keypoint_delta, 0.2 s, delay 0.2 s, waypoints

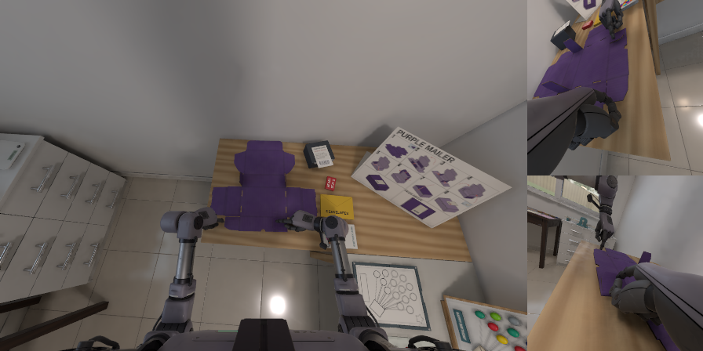R 125 866 75, -39 91 -12, -83 -29 48, 0, tips 33 78 95, 27 116 119, 5 40 64, -11 37 59, -27 36 54. L -249 831 79, -23 96 -13, -84 -27 -46, 0, tips 33 -78 95, 26 -109 121, 5 -41 64, -11 -38 59, -27 -36 54. Base. Head 0 69. Camera 856, 0 93 36, 100 0 0

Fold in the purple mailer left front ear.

R497508501504500497504501498t500501500i499488505m500500500r500500500l500500500 L480513500544509497553503501t500500500i500500501m500500500r500500500l500500500 B500500500 E500500
